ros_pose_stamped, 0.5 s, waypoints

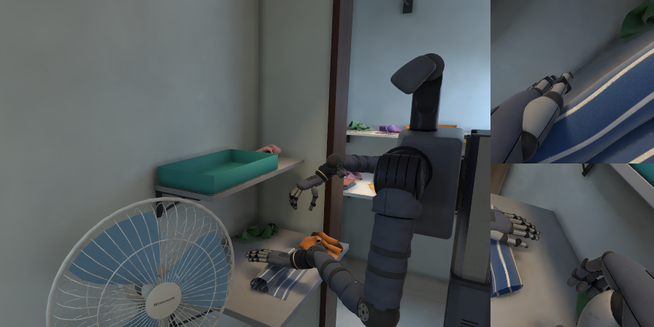R 473 -175 952, 13 12 -98, 71 68 18, 51, tips 14 14 124, 21 80 125, 4 80 125, -12 81 122, -28 83 109. L 498 60 760, 46 -1 -89, -89 2 -46, 29, tips 55 -104 74, 27 -143 97, 4 -153 102, -18 -145 97, -40 -123 85. Base. Camera -50 1109 1419, 52 -83 -21, -85 -53 0
right_pose: {position: {x: 0.4726, y: -0.1747, z: 0.9524}, orientation: {x: 0.392, y: 0.916, z: 0.083, w: 0.036}}
right_gripper: {position: 0.0515}
right_thumb: {thumb_x: 0.0144, thumb_y: 0.0138, thumb_z: 0.1244}
right_index: {index_x: 0.0209, index_y: 0.0803, index_z: 0.1255}
right_middle: {middle_x: 0.0038, middle_y: 0.0802, middle_z: 0.1254}
right_ring: {ring_x: -0.0125, ring_y: 0.0805, ring_z: 0.1218}
right_little: {little_x: -0.0277, little_y: 0.0828, little_z: 0.1092}
left_pose: {position: {x: 0.4979, y: 0.0604, z: 0.7598}, orientation: {x: -0.680, y: 0.694, z: -0.169, w: 0.164}}
left_gripper: {position: 0.0294}
left_thumb: {thumb_x: 0.0552, thumb_y: -0.1038, thumb_z: 0.0743}
left_index: {index_x: 0.0267, index_y: -0.1433, index_z: 0.0969}
left_middle: {middle_x: 0.0044, middle_y: -0.1532, middle_z: 0.1021}
left_ring: {ring_x: -0.0176, ring_y: -0.1449, ring_z: 0.0972}
left_little: {little_x: -0.0401, little_y: -0.1229, little_z: 0.0849}
base: {forward: 0.0000, left: 0.0000, turn_left: 0.000}

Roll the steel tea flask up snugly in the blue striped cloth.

right_pose: {position: {x: 0.4728, y: -0.1744, z: 0.9523}, orientation: {x: 0.392, y: 0.916, z: 0.083, w: 0.036}}
right_gripper: {position: 0.0518}
right_thumb: {thumb_x: 0.0146, thumb_y: 0.0139, thumb_z: 0.1244}
right_index: {index_x: 0.0208, index_y: 0.0800, index_z: 0.1255}
right_middle: {middle_x: 0.0038, middle_y: 0.0803, middle_z: 0.1253}
right_ring: {ring_x: -0.0125, ring_y: 0.0807, ring_z: 0.1218}
right_little: {little_x: -0.0277, little_y: 0.0825, little_z: 0.1092}
left_pose: {position: {x: 0.4982, y: 0.0601, z: 0.7552}, orientation: {x: -0.679, y: 0.693, z: -0.173, w: 0.168}}
left_gripper: {position: 0.0290}
left_middle: {middle_x: 0.0040, middle_y: -0.1534, middle_z: 0.1015}
left_ring: {ring_x: -0.0176, ring_y: -0.1450, ring_z: 0.0971}
left_little: {little_x: -0.0402, little_y: -0.1229, little_z: 0.0849}
base: {forward: 0.0010, left: 0.0000, turn_left: -0.001}
